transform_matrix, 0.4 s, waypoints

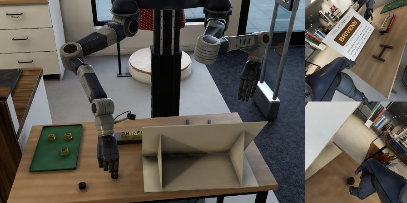R 636 -276 42, -1 0 -100, 99 13 -1, 24, tips 15 19 124, 15 74 125, 6 44 75, -10 40 66, -22 39 60. L 318 300 163, 0 0 -100, -86 50 0, 96, tips 15 12 123, 21 -106 124, 4 -106 125, -13 -107 122, -28 -104 102. Base. Camera 1561 -200 927, -84 6 -54, 8 100 -1
right matrix: -0.132 0.991 -0.007 0.636 0.991 0.132 0.002 -0.276 0.003 -0.007 -1.000 0.042; gripper: 0.024; thumb: 0.015 0.019 0.124; index: 0.015 0.074 0.125; middle: 0.006 0.044 0.075; ring: -0.010 0.040 0.066; little: -0.022 0.039 0.060
left matrix: -0.502 -0.865 0.001 0.318 -0.865 0.502 -0.001 0.300 0.000 -0.002 -1.000 0.163; gripper: 0.096; thumb: 0.015 0.012 0.123; index: 0.021 -0.106 0.124; middle: 0.004 -0.106 0.125; ring: -0.013 -0.107 0.122; little: -0.028 -0.104 0.102
base: 0.000 0.000 0.000

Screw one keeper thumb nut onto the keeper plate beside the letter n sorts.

right matrix: -0.131 0.991 -0.003 0.635 0.991 0.131 0.002 -0.276 0.002 -0.002 -1.000 0.017; gripper: 0.025; thumb: 0.014 0.019 0.124; little: -0.021 0.039 0.060
left matrix: -0.502 -0.865 0.001 0.318 -0.865 0.502 -0.002 0.300 0.001 -0.002 -1.000 0.162
